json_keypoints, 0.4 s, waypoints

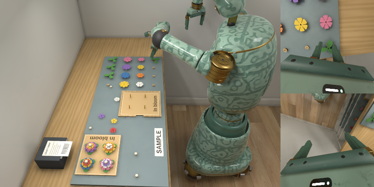R 379 -300 213, 0 -1 -100, 57 82 -1, 110. L 570 -69 69, 28 4 -96, 11 -99 -1, 33. Base. Camera 30 1109 924, 35 -64 -68, -89 -46 -2
{"right": {"points": [379.0, -298.9, 333.4, 341.5, -353.1, 213.9, 415.9, -246.5, 212.9]}, "left": {"points": [536.3, -74.2, 183.7, 573.0, -95.4, 68.3, 567.1, -42.7, 69.0]}, "base": [0.0, 0.0, 0.000]}

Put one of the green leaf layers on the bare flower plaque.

{"right": {"points": [379.3, -297.9, 333.6, 342.2, -352.4, 214.1, 415.2, -244.8, 213.1]}, "left": {"points": [538.3, -78.9, 181.5, 575.8, -100.7, 66.5, 570.0, -48.0, 66.8]}}
